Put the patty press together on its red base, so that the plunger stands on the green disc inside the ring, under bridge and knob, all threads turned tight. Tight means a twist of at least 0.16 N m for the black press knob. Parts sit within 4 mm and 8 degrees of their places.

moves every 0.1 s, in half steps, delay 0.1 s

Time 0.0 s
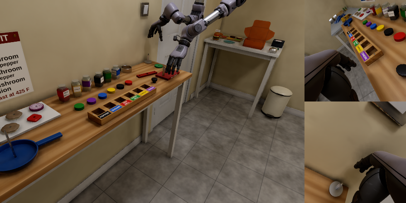C531 R513579608499600497428501569096t515488623i526605624m505606625r484606622l460602603e589545649 L539599513500600500558500581096t515512623i526395624m505394625r484394622l460398603e618502550

hold
L499498491499498503500
L496494476495494508500
L498486453490490514500
L500478431486484519500
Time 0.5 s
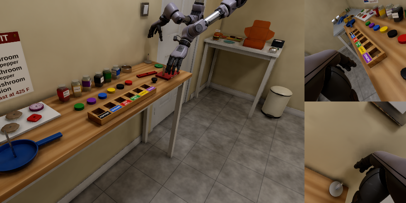C531 R513579609499600498428501569096t515488623i526605624m505606625r484606622l460602603e589545649 L539598508495600496555506583096t515512623i526395624m505394625r484394622l460398603e619502550

L510468417481482522500
L517474439485486517500
L506482470492494510500
L502498496
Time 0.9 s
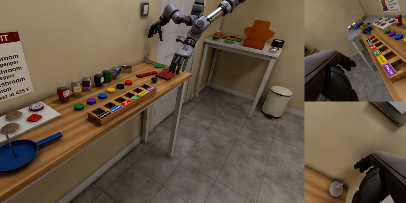C531 R513579608499600497428501569096t515488623i526605624m505606625r484606622l460602603e589545649 L540593495483598486545521587096t515512623i526395624m505394625r484394622l460398603e618496545

hold
hold
hold
B501501499
B504505495
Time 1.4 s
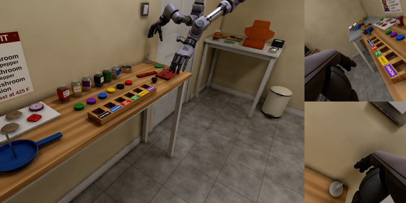C531 R513579608499600497428501569096t515488623i526605624m505606625r484606622l460602603e589545648 L540593495483597485545521587096t515512623i526395624m505394625r484394622l460398603e618496545

B509511489
B515516483
B520521478
B524526473
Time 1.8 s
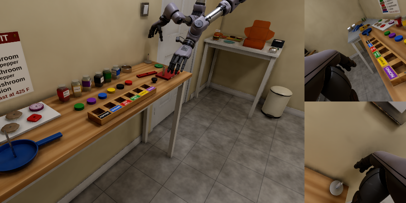C531 R514579607499600497430501572096t515488623i526605624m505606625r484606622l460602603e592545642 L536593492483597486548521585096t515512623i526395624m505394625r484394622l460398603e616496538

B528531468
B532535464
B535538460
B539542455
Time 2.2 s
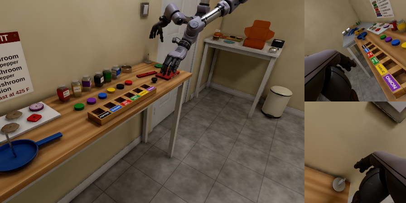C531 R516579601499600497438501578096t515488623i526605624m505606625r484606622l460602603e598545628 L527593485481598488557521580096t515512623i526395624m505394625r484394622l460398603e610496522

B543545451
B545547450
B548549447
B549551446
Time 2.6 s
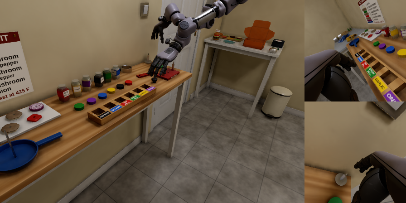C531 R517579595498600498448501586096t515488623i526605624m505606625r484606622l460602603e601545613 L513593478480598490566521572096t515512623i526395624m505394625r484394622l460398603e602496506

B548550446
B550552444
B550552444
B549550446
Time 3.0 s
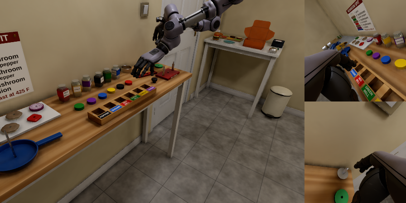C531 R518579584498600498466501594096t515488623i526605624m505606625r484606622l460602603e604545583 L492593471479598494579521558096t515512623i526395624m505394625r484394622l460398603e581496478

B546548448
B544546450
B542544453
B540542455
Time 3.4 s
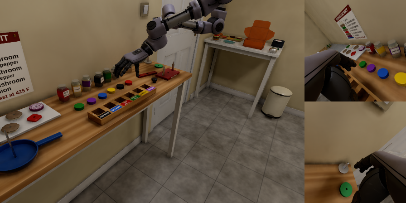C531 R516579576498600498481501598096t515488623i526605624m505606625r484606622l460602603e601545562 L473593467478598498587521545096t515512623i526395624m505394625r484394622l460398603e563496462

B536539459
B532535463
B528530468
B524526472
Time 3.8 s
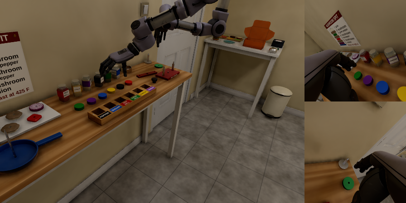C531 R515579569497600499493501600096t515488623i526605624m505606625r484606622l460602603e598545546 L458593467478598500592521534096t515512623i526395624m505394625r484394622l460398603e548496451

B520522477
B515517482
B510511488
B505505495
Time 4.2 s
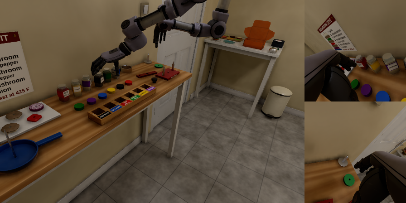C531 R513579566497600499499501600096t515488623i526605624m505606625r484606622l460602603e595545539 L451592468478597502594521528096t515512623i526395624m505394625r484394622l460398603e541496446

hold
hold
hold
hold
